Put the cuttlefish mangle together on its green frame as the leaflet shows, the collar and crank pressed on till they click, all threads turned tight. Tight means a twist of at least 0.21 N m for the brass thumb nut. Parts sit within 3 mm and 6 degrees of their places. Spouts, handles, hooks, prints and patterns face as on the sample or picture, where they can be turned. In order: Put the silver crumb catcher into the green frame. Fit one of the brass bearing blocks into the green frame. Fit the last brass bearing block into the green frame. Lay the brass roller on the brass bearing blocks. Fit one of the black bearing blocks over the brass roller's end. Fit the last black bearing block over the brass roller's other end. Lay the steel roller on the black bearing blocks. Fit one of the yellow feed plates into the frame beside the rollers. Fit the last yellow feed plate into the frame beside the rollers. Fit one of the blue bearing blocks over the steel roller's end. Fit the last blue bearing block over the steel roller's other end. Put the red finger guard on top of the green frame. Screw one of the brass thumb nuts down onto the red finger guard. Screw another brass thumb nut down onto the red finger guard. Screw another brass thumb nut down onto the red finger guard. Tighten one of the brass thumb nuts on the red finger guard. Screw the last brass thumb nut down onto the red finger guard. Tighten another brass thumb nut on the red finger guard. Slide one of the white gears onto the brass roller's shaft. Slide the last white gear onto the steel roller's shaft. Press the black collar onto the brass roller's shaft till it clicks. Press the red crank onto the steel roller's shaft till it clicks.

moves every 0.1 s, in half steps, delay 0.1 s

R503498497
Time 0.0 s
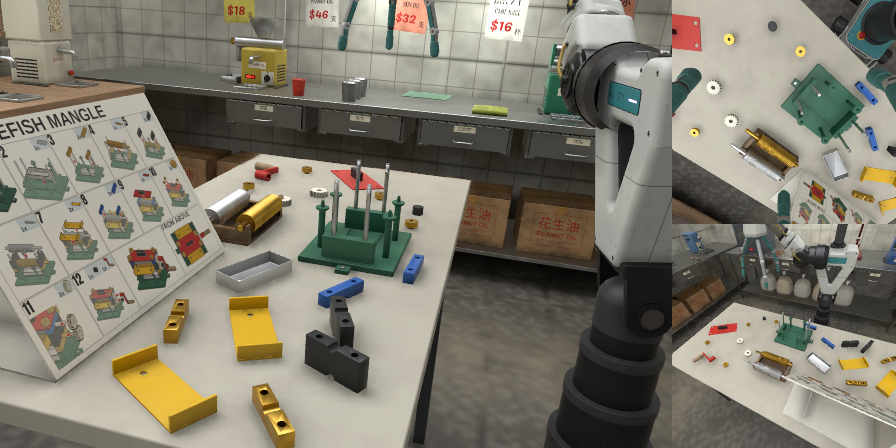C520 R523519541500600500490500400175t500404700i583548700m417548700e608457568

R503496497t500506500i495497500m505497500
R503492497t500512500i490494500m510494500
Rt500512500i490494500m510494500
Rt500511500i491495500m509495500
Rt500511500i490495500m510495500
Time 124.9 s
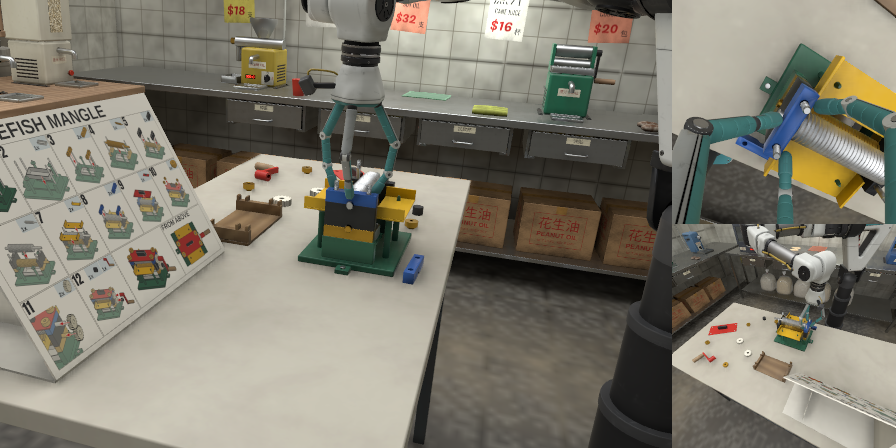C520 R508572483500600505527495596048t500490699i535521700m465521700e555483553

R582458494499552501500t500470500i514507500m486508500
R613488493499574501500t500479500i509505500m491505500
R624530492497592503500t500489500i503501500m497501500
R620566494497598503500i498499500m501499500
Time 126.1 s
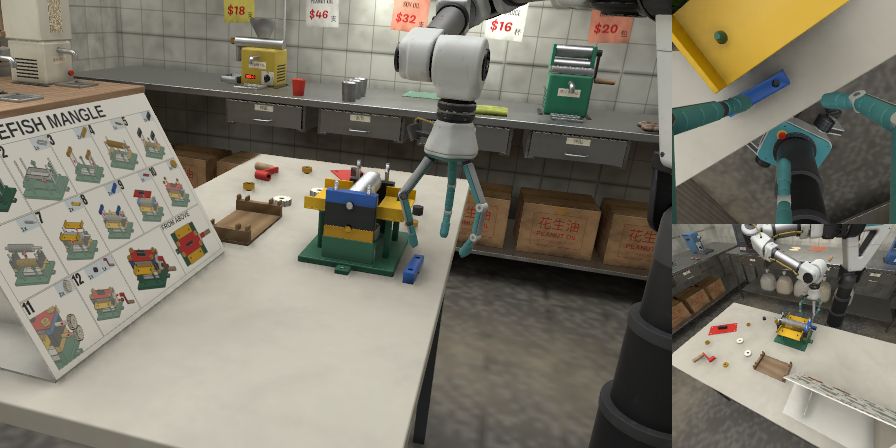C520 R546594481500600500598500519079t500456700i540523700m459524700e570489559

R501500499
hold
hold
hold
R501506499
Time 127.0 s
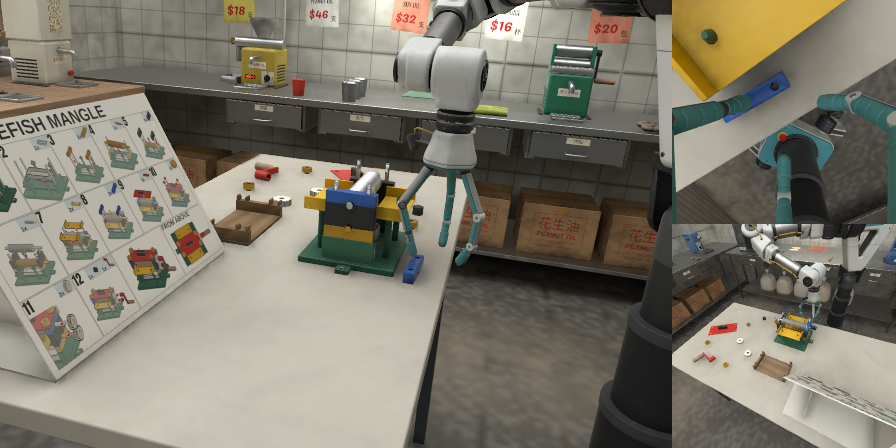C520 R546598481500600500598500518076t500456700i539522700m462522700e568490558

R516514482
R522504477
R527502473
R529502472
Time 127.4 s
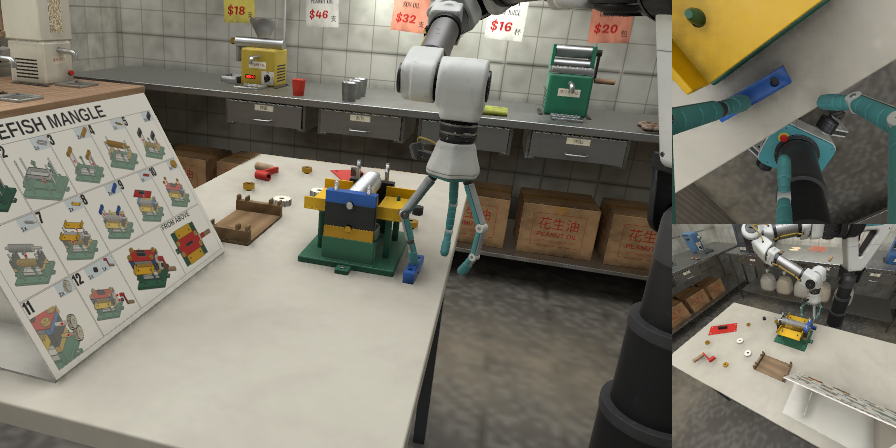C520 R548601479499600500598501518076t500455699i539522700m462522700e563490557

R529500472
R523488478
R512474484501504499500
R494466489500520500500
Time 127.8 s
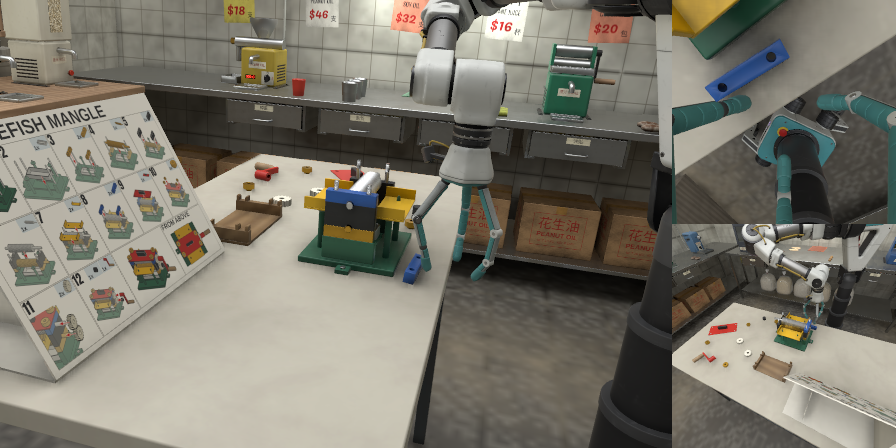C520 R552600475500600500598500518076t500456700i539522700m462522700e559491555

R478470491500540500500
R463478490500558500500
R457486490500564500500
R461492492500558500500
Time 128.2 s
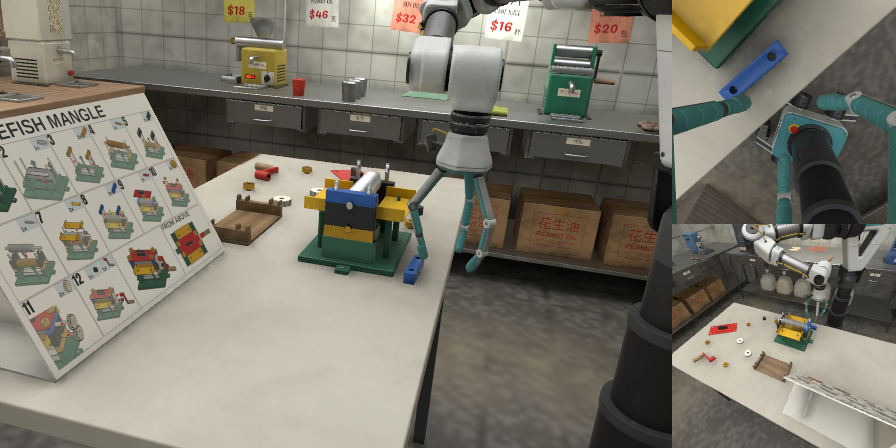C520 R548595473500600500600500493076t500456700i539522700m462522700e557490554

R471494493500546500500
R486496495500528500500
hold
hold
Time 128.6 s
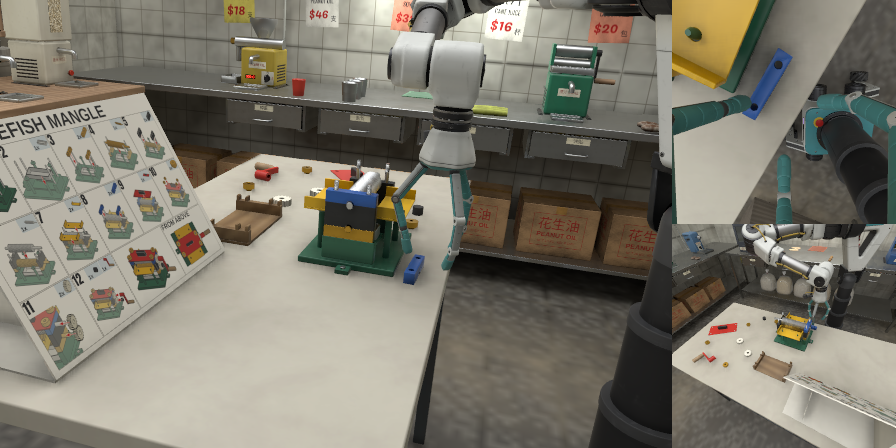C520 R543595472500600500594500467076t500456700i539522700m462522700e556490553

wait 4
R504500498
hold
hold
hold
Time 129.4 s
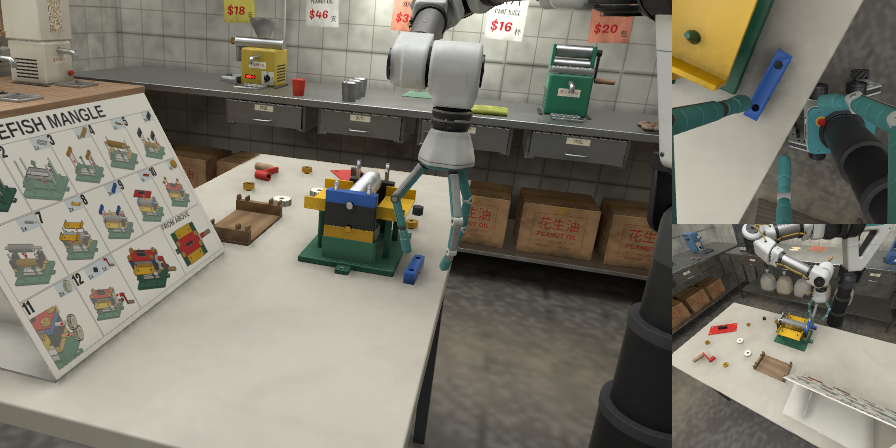C520 R543595472500600500594500467076t500456700i539522700m462522700e556490553

R500502506503488500500t500503500i497499500m502498500
R499506516503474500500t500505499i493496499m506496499
R497514527506456500500t500518497i477487495m523487495
R497520535507448498500t500504499i495497499m505497499
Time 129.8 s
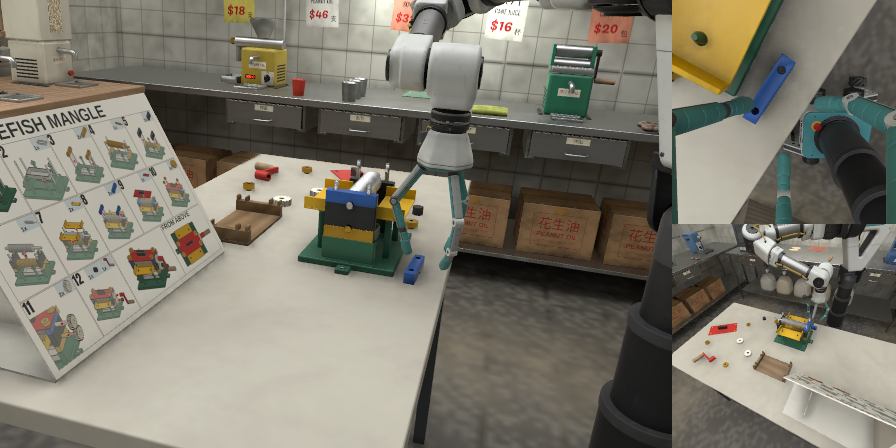C520 R542596475500600502598500480055t500464698i528516698m471517698e557490554

R498526528507458498500t500495501i507504501m494504501
R499530516506476500500
R500528503
R501524499
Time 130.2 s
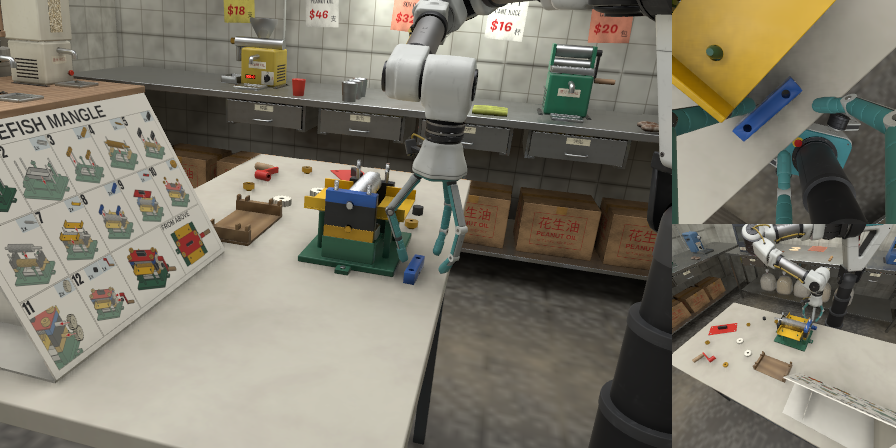C520 R542602479500600505600500499067t500460699i535520699m466520699e557491554

R503514497
hold
hold
hold
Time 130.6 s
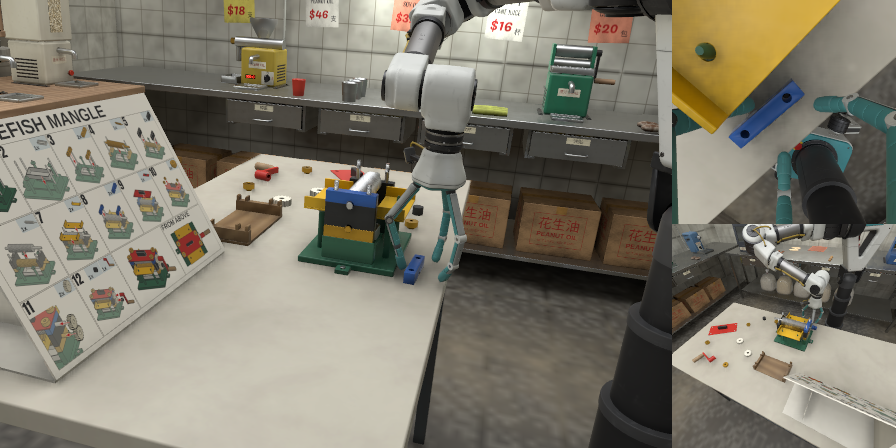C520 R542604479500600506600500499068t500460699i535520699m465520699e556492553

Rt500514500i496498500m504497500
Rt500513501
Rt500513501
Rt500514500
Rt500515499
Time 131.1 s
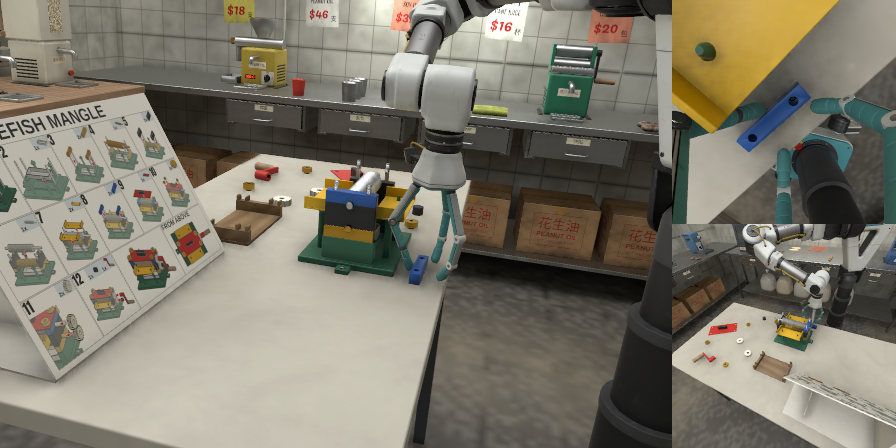C520 R542604479500600506600500499052t500475700i532518699m469518699e556492553

Rt500516498
Rt500516497
Rt500515497
R501498499500498500500t500516497i499497501m500499501
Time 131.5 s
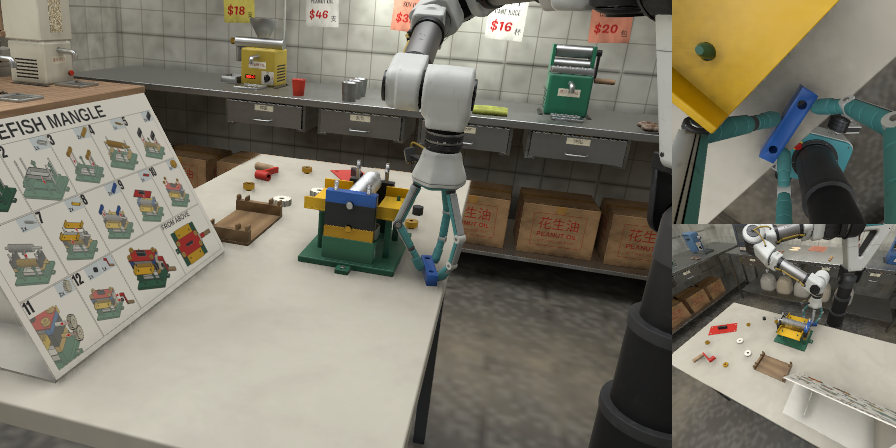C520 R542604479500600506600500499041t500493699i531520699m469519699e556492553

Rt500517496i498493501m500496501
Rt500519494i497488500m500492500
Rt500519491i497484498m501486499
Rt500517491i496480497m501482498
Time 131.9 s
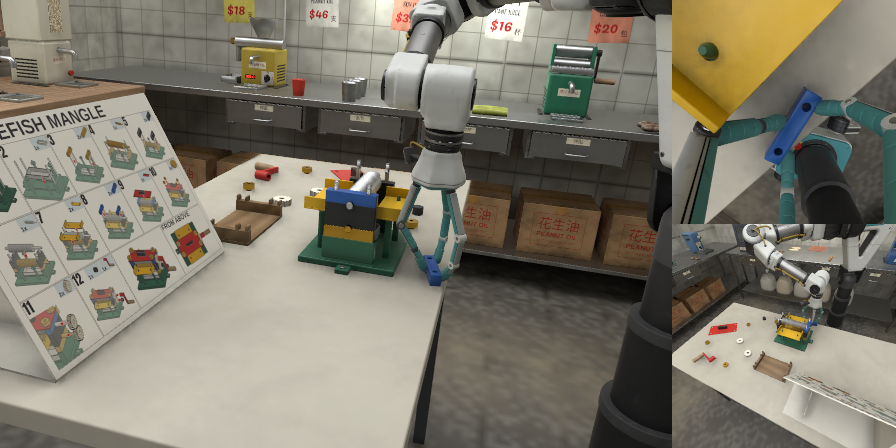C520 R542603479500600505600500500041t500497700i532522701m469523700e556492553

R504498498t500515492i495477496m502478497
R504490496
R503476491
R502454486
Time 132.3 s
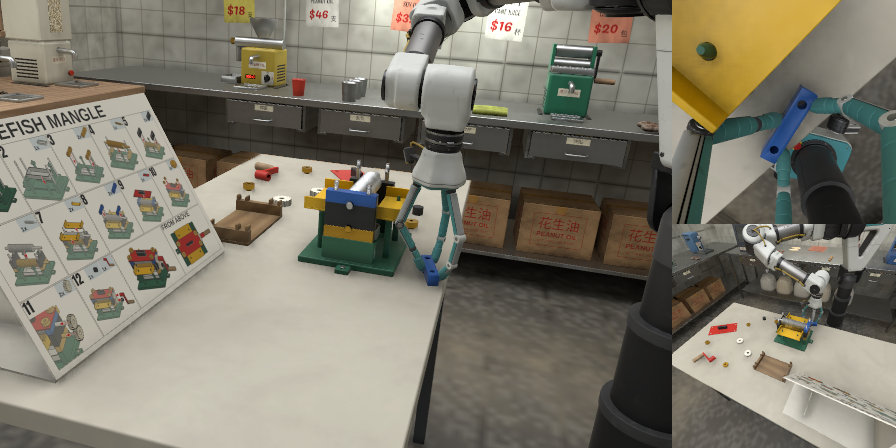C520 R542603479500600505600500500040t500491700i531516700m469516700e556492553

R501434484500502500500
R500414494500510500500
R495404509500520500500
R486404533499546501500
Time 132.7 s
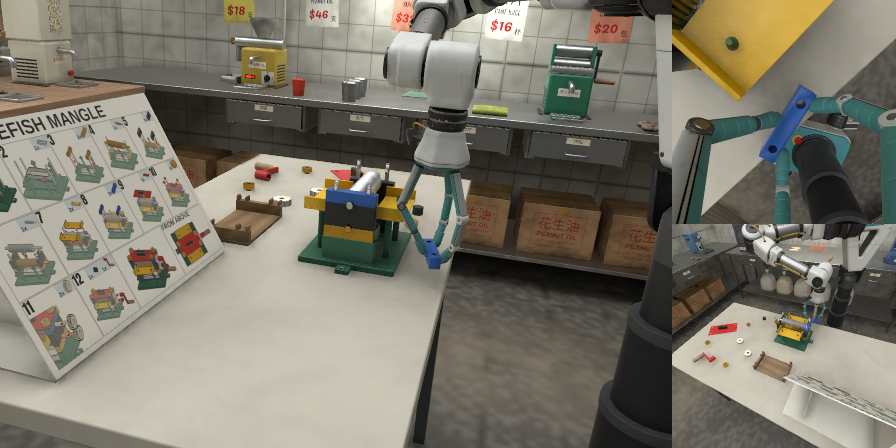C520 R541591478500600505600500497040t500491700i531516699m469516700e561489556

R478408556499572501500
R472414572497590500500
R468418576499596499500e614512524
R466424578500596500500
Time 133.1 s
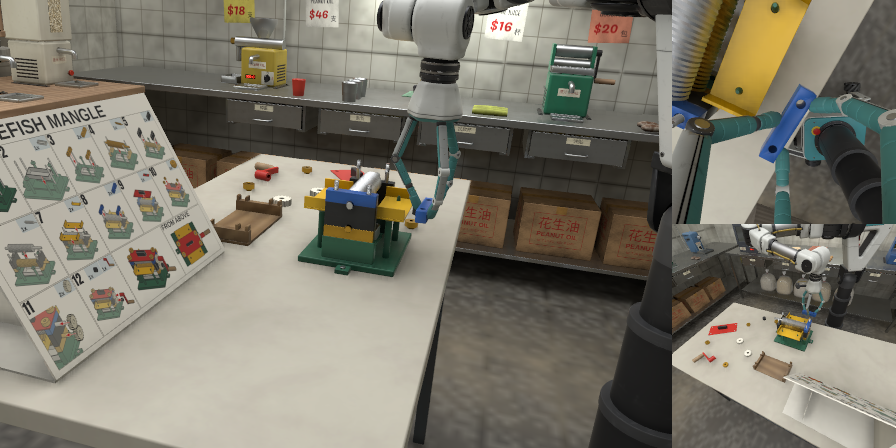C520 R537575488502600503589500454040t500491700i531516699m469516700e580488562

R466430578500596500500
R464444583500598500500
R461456589500598500500
R460472596501596499500e545514501
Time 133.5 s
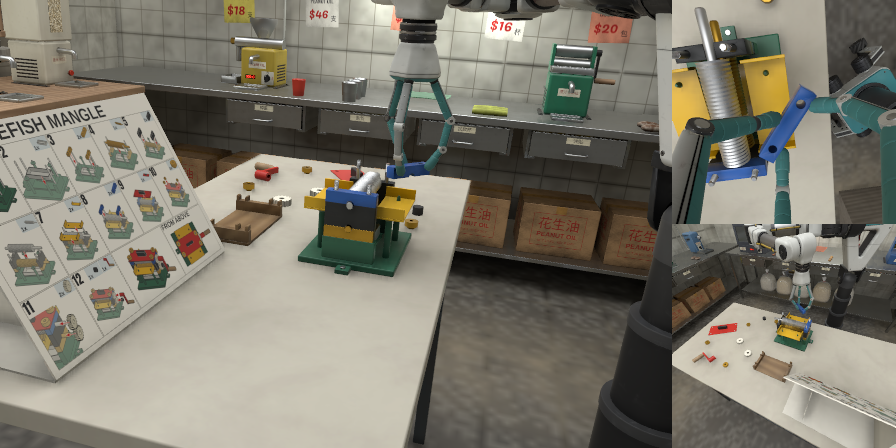C520 R530563503503600501547499411040t500491700i531516699m469516700e592490563

R458484598501594499500
R461494592501588499500
R466500581501576499500
R477508555501552499500
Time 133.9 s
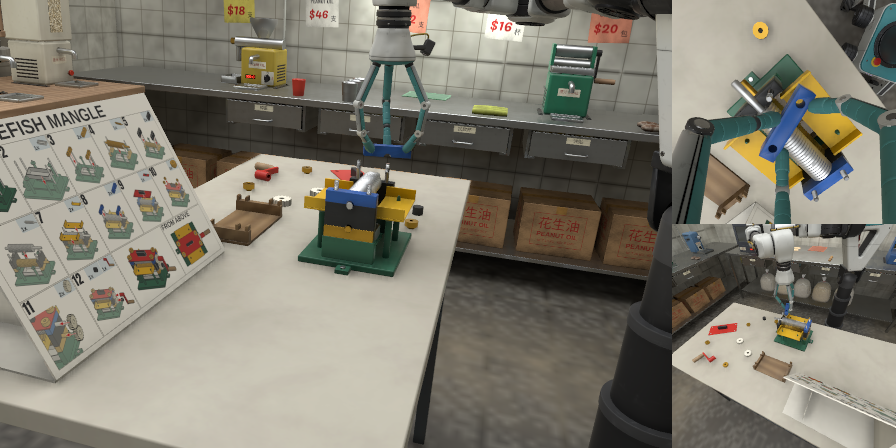C520 R523561520505600498491499400040t500491700i531516699m468516700e597492564

R487514529501528499500
R496512510
hold
R503498497501500501500
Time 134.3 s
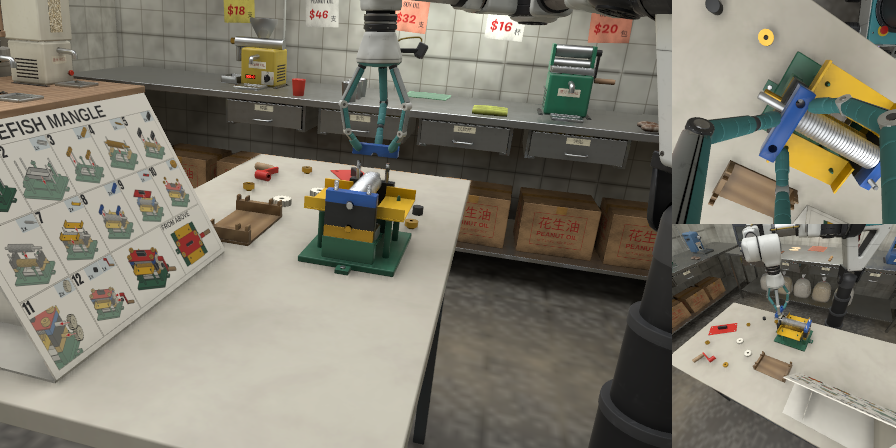C520 R520563526506600498473499404040t500491700i531516699m468516700e597491564

hold
hold
hold
hold
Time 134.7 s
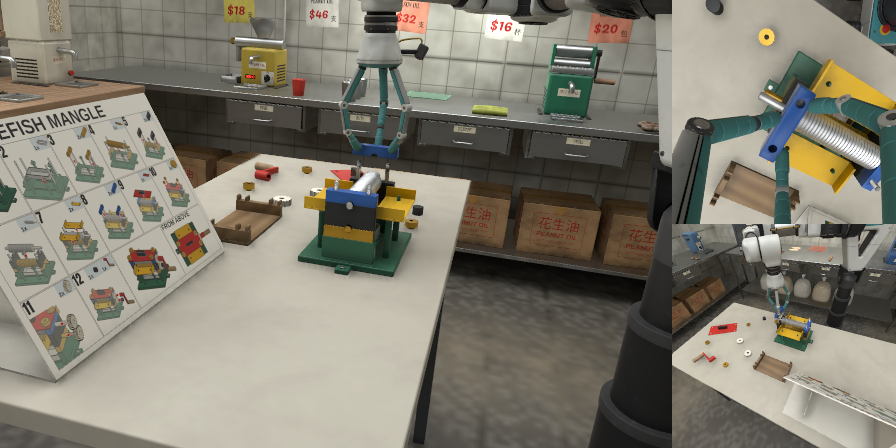C520 R520563526505600498473500404040t500491700i531516699m468516700e598491564

R500496497
hold
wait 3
R501500493
R500506492503500500500
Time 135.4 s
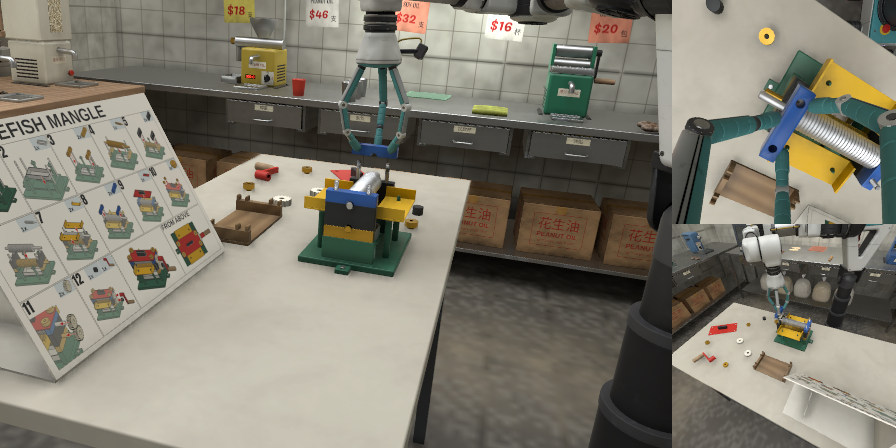C520 R520563525505600498473500404040t500491700i531516699m468516700e597491564

R500512489504500498500
R498514490
R501514493e496508499
R501512496e499508499
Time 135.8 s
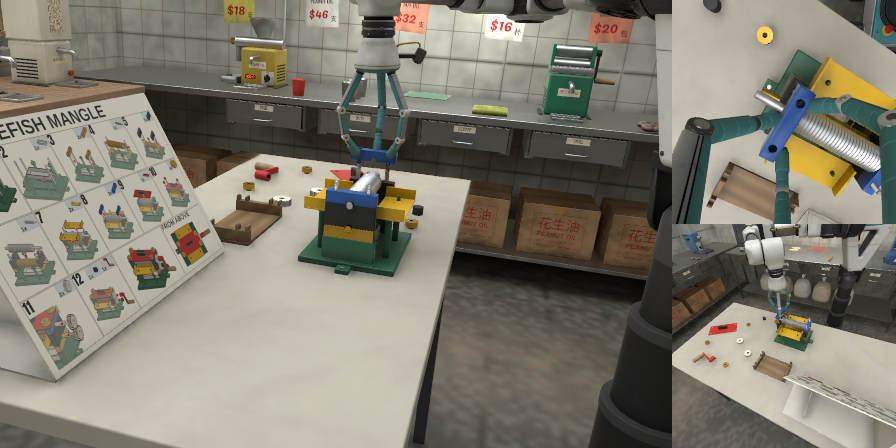C520 R519566524506600500473502404040t500491700i531516699m468516700e595491564

R503508497
hold
hold
hold
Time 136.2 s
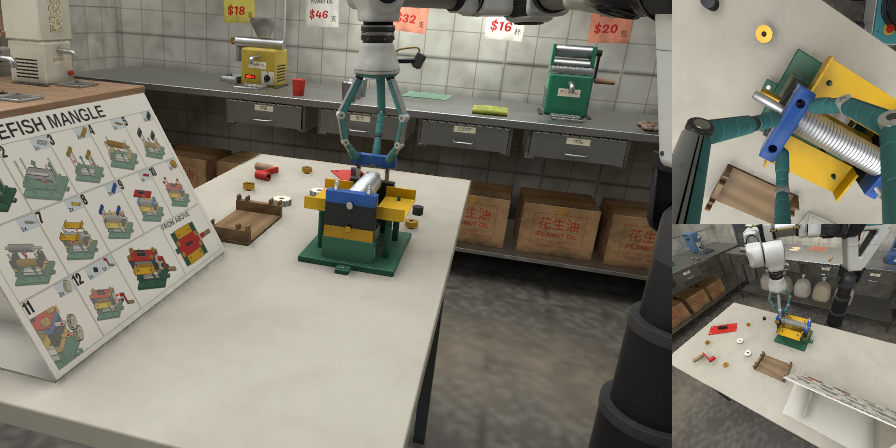C520 R519567524506600500473501404040t500491700i531516699m468516700e595492563

R500502503494500497500
R497510506488500495500
R499518504488500495500
R501520501
R501514499
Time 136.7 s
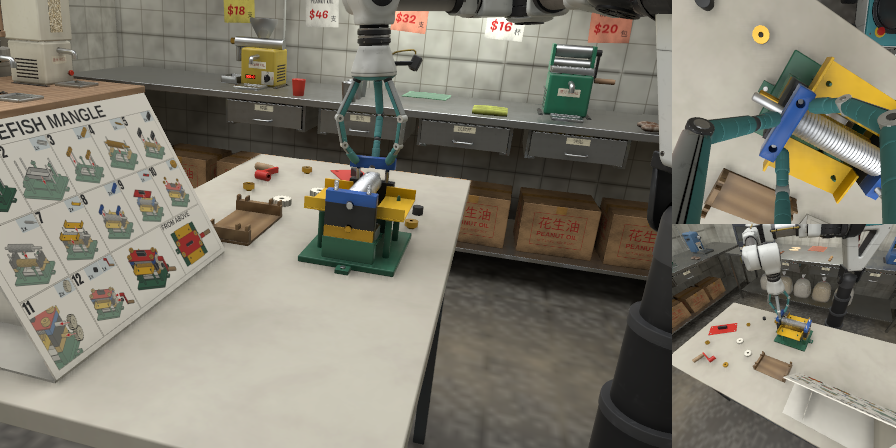C520 R519570524509599494473497404040t500491700i531516699m469516700e595491563

hold
hold
hold
R501504499503500503500
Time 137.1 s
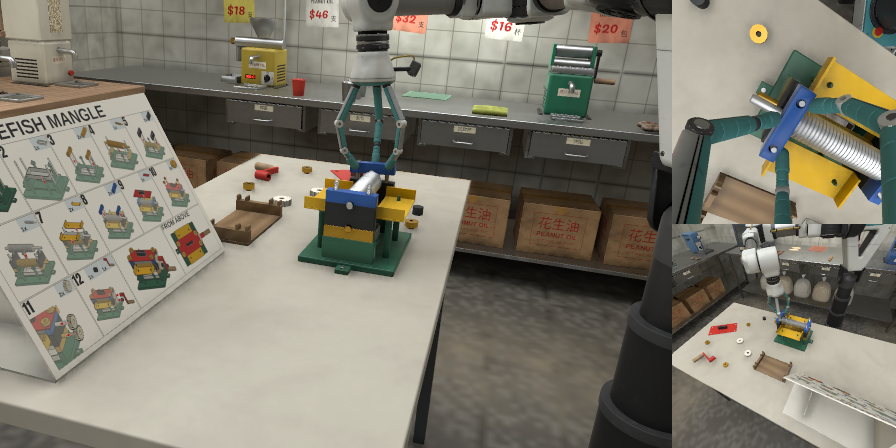C520 R519571524509599494473496404040t500491700i531516699m469516700e595491563

R503510497507500504500
R504514496510500507500
R505514494510500507500
R504510496
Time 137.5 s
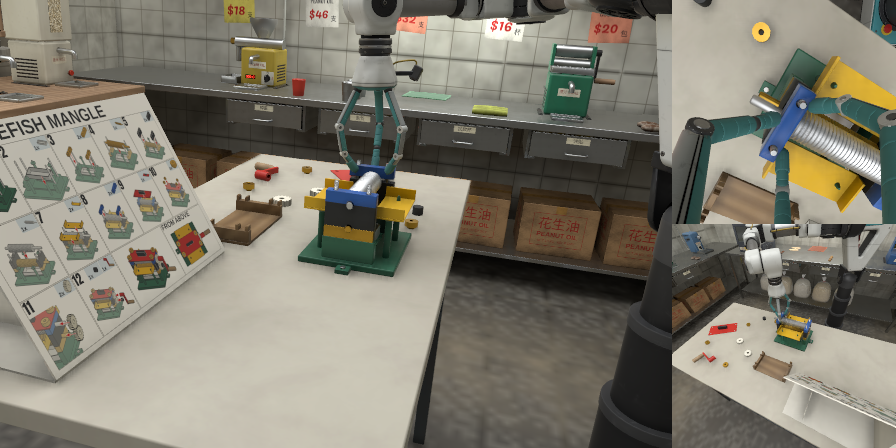C520 R519574524505600499473500404040t500491700i531516699m469516700e595491564

hold
hold
hold
hold
hold
